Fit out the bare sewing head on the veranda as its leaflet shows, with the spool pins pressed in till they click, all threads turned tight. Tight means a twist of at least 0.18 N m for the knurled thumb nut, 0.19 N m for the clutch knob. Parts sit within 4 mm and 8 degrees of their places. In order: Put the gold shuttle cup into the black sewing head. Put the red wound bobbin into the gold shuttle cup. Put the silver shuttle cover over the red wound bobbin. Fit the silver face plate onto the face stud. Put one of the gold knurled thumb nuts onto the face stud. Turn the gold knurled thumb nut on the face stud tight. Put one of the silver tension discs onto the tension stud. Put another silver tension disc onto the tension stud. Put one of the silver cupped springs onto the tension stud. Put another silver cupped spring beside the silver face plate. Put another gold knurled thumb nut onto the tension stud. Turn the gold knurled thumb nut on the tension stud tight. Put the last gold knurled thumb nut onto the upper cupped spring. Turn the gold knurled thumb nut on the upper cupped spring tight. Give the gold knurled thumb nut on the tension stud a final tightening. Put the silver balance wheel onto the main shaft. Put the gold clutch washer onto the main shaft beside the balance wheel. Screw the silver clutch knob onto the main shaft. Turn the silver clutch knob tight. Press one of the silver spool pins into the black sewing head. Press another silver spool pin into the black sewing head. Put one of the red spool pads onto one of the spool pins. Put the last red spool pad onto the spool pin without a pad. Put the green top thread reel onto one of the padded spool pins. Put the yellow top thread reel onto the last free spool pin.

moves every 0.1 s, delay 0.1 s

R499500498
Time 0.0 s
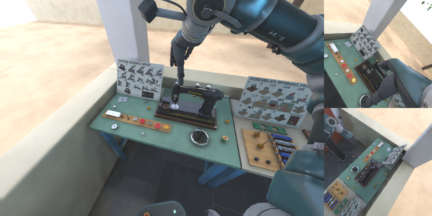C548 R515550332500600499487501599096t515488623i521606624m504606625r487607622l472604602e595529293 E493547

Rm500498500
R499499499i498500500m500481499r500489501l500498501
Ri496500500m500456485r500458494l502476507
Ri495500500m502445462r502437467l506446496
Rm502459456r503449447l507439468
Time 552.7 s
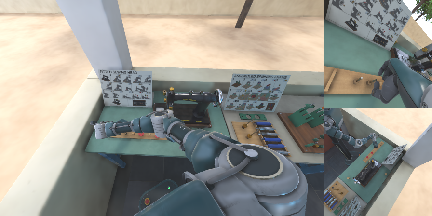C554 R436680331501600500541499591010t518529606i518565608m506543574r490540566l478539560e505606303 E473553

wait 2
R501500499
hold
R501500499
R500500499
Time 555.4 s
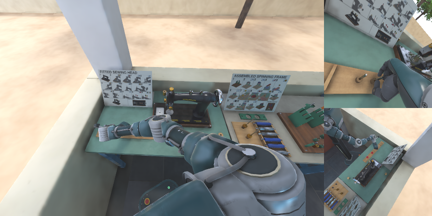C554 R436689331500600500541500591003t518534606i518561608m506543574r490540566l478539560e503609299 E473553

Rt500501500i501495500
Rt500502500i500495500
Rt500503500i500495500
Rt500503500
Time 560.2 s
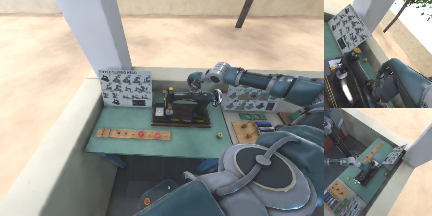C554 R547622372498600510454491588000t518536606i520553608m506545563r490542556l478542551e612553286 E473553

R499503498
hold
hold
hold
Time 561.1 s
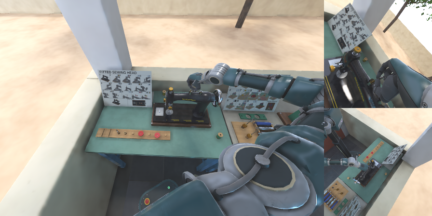C554 R547623373498599510454490588000t518537606i519553608m506545563r490543556l478542552e612553287 E473553

R499509499
R500510499
R500511498
R500510499
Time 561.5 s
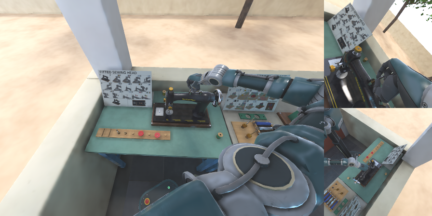C554 R547625373498599510454490588000t518537606i520553608m506545563r490543556l478542551e612554288 E473553

hold
hold
R499504498t501507497i500493496
R499501498t500500501i500499500
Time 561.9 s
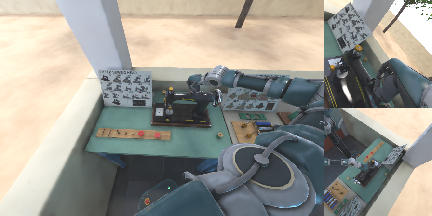C554 R547626373498599511454490588000t518536605i520553608m506545563r490543556l478542551e612554288 E473553

R500499499t500499500i500501500
R500498499t500498500i500502500
Rt500497500i500502500
R499497498t500496502i500503500
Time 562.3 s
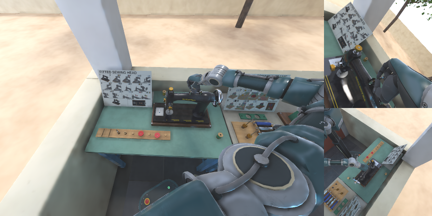C554 R547625373499600510454491588000t517535606i519554608m506545563r490543556l478542551e612553287 E473553

R499491498t500492501i500510500m500499504r500499502l500498502
R499483498t500495501i499509500m500498507r500498506l500499502
R498474498t500499499m500498507r500499505l501498505
R497469497500499500500i499502500m500500506r500499503l500500504
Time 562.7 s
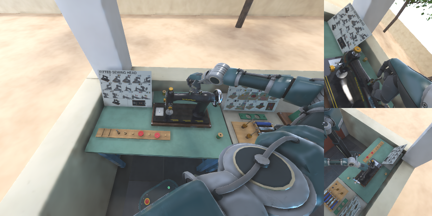C554 R547622373498600510454491588010t517528607i519563608m506544567r490541559l478541553e612553286 E473553

R490474495500498500500m500500505r500500502l500499502
R481486492500497500500r500500502l500500502
R466500488499496500500r500500502
R455508485499494499500r500500502
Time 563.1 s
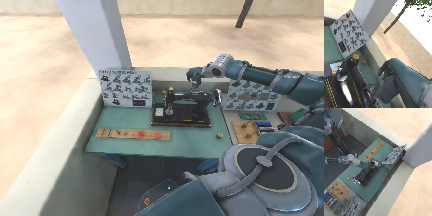C554 R542612371498600510451491587009t517530606i518565608m506543574r490541563l478540557e612553287 E473553

R449515483499493499500r500500502l500500502
R449519482499493500500
R450523482499493500500e481513526
R450523482499493499500r500499501l501499501e478513527
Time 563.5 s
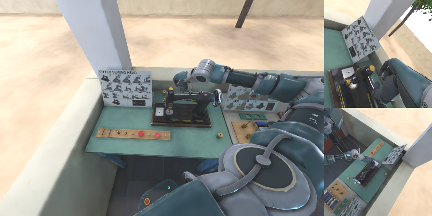C554 R524618365498600508444492582009t517530606i518565608m506543574r490541565l478540559e607557295 E473553

R450523483500493499500e475516527
R450525482499493500500e472519526
R451524482499493500500
R451523483499493499500
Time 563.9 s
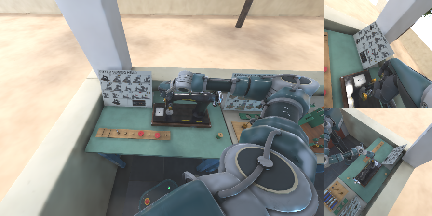C554 R503628358498600506435494576009t517530606i518565608m506543574r490540566l479539560e596564306 E473553

R451524483499493499500
R450524483499493500500
R451524483500493500500
R450523483500493500500e460519516
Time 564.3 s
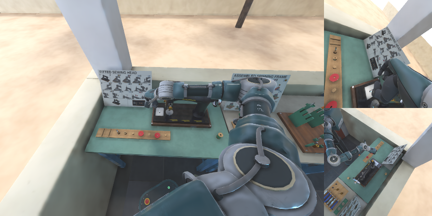C554 R480639350499600504427496568009t517530606i518565608m506543574r490540566l479539560e578576317 E473553

R450523483499492500500
R450522484499492500500
R451524483499492499500
R451524484500492499500
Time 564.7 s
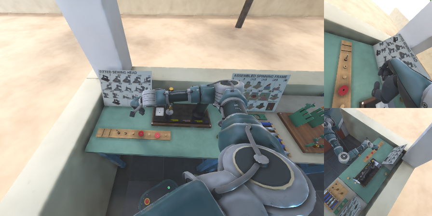C554 R463648344499600503421497561009t517530606i518565608m506543574r490540566l479539560e564582321 E473553

R451524484500492500500e453516503
R451525484499492500500
R453528485499492500500
R455532485499493500500
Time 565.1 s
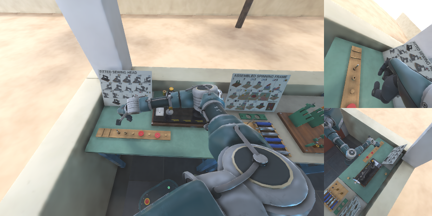C554 R442658338500600502414499551009t517530606i518565608m506543574r490540566l479539560e545589322 E473553

R461536487500494500500
R467538489500495500500
R479535493500497500500e470513487
R490527496
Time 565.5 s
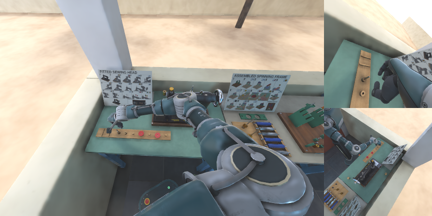C554 R425675332501600500409501542009t517530606i518565608m506543574r490540566l479539560e524598316 E473553

R498515499
hold
hold
R500500498500499500500
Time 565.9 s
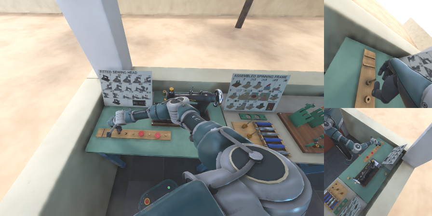C554 R423681332500600500409500542009t517530606i518565608m506543574r490540566l479539560e522599315 E473553

hold
hold
R500508499
R500516499
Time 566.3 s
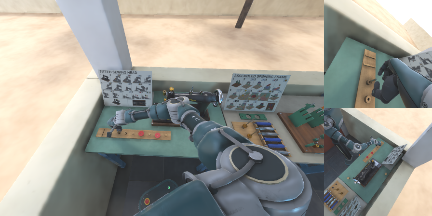C554 R423681332500600500409500541009t517530606i518565608m506543574r490540566l479539560e522599315 E473553

R500521498
R499518498
R500511498
R500504498
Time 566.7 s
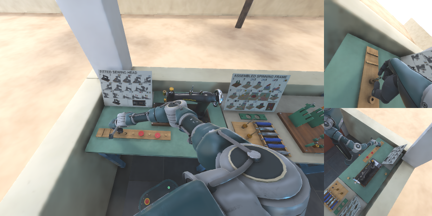C554 R423688332501600500409500541009t517530606i518565608m506543574r490540566l479539560e519602312 E473553

hold
hold
Rt500502501i500497500
Rt500504501i500495500
Rt500504500i500495500
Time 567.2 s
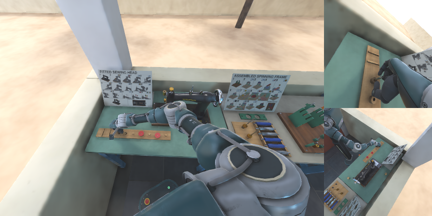C554 R423689332500600500409500541009t517530606i518564608m506543574r490540566l479539560e519603312 E473553

Rt500503500i501495500
Rt500502500i501495500
Rt500502500i501495500
Rt500502500i500495500
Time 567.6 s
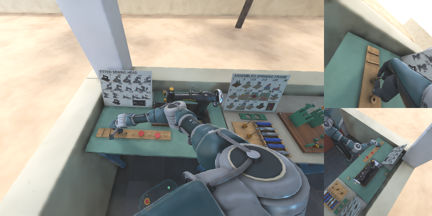C554 R423689332500600500409500541001t517534607i519558608m506543574r490540566l479539560e519603312 E473553

Rt500503500i500495500
Rt500499500i500499500
Rt501501498i501498498r500500499l500500499
Rt501503497i501496497m500500497r500500497l500500497
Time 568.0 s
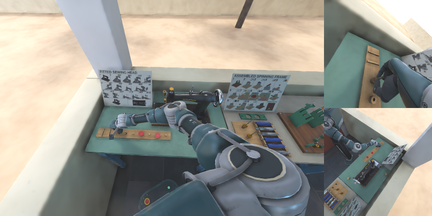C554 R423689332500600500409500541000t517536607i519554609m506543574r490540566l479539560e519603312 E473553

Rt501505497i501495497l501500497
Rt500505498m500500497r500500497
Ri501495498m500500497r500500497l501501497
R500498498m500500497
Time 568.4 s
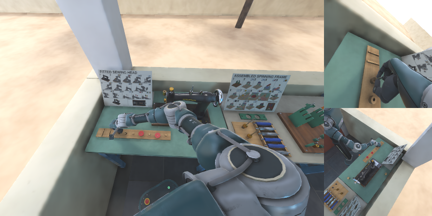C554 R423689332500600500409500541000t518536606i519553608m506543571r490540563l479539557e519603311 E473553

R500488498m500500497r500500497l500500498
R502476499i500495497m500500497r500500497l500500498
R508466500e518483515
R518462500500498500500t501505498i501494497m500500497r500501498l500501498e525479519
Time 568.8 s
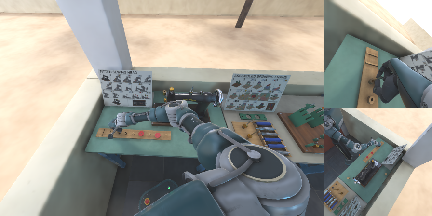C554 R424683332500600500409500541000t517536606i519553608m506543567r490540559l479539554e524600315 E473553

R530462502500497500500
R541465503500496500500
R548468504500495500500m500501498r499501499l500501499
R551471504499494500500
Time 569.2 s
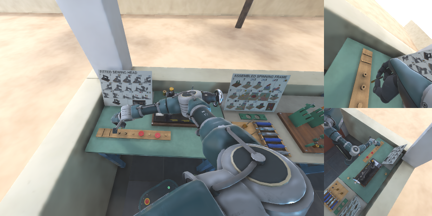C554 R438668333500600501407499537000t517536606i520552608m506543564r491541558l479540552e542591322 E473553

R552475504499494500500e551471506
R553477504499494501500m500501499r500501499l500501499e551470502
R553478505499494501500e550471497
R554479505499494500500e549470493
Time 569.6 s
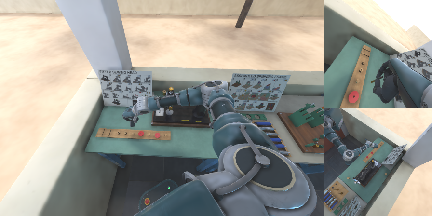C554 R459658336498600500404498529000t517536606i520552608m506545563r490542557l478542551e564579322 E473553

R554479505500493500500
R554479507500493500500
R553479508499492500500
R553478509499492501500
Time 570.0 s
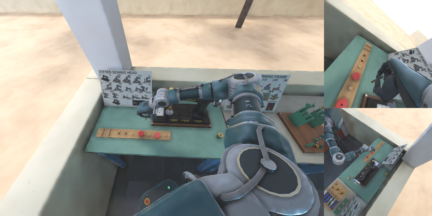C554 R479650339498600500402498521000t517536606i520552608m506545562r490542556l478542551e578570318 E473553

R552477511500491501500
R552476513500491501500
R551476514500490500500
R550476514499489500500
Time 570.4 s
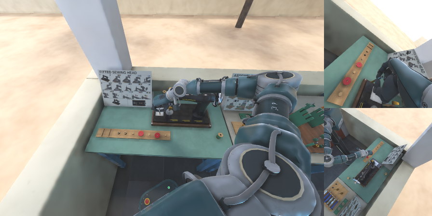C554 R503640345497600500400497508000t517536606i520552608m506545562r490542556l478542551e597562306 E473553

R549476516499489501500
R549476518500488501500
R549475519500487501500
R548474521500487501500
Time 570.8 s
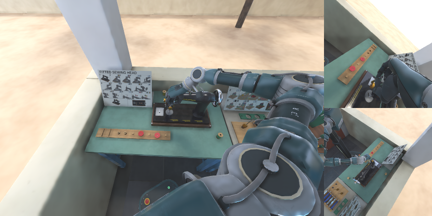C554 R524630352495600499401495491000t517536606i520552608m506545562r490542556l478542551e603559300 E473553

R547475522499486500500
R547476523499486500500e494496508
R547478523500485500500e489497514
R547481523500485501500e486499515
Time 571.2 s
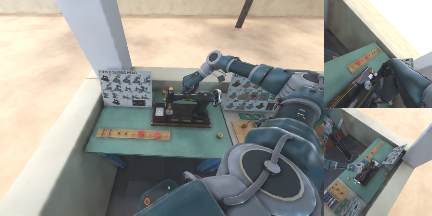C554 R541621360494600497404493474000t517536606i520552608m506545562r490542556l478542551e602558300 E473553

R543490520500487500500
R536498518500489499500
R523507511500493499500
R511513505500496499500
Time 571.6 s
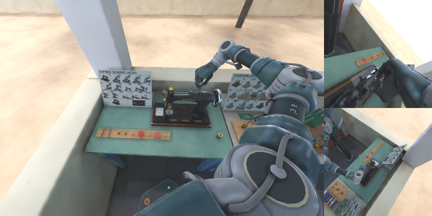C554 R559616369492600496410492457000t517536606i520552608m506545562r490542556l478542551e597558306 E473553

R504510500
hold
R500500498
hold
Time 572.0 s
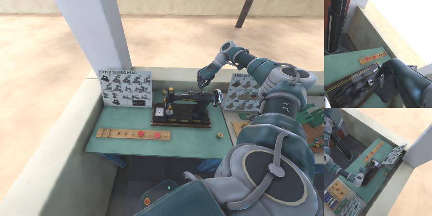C554 R562619371493600496412492453000t517536606i520552608m506545562r490542556l478542551e594559308 E473553

hold
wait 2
R499499497
hold
hold
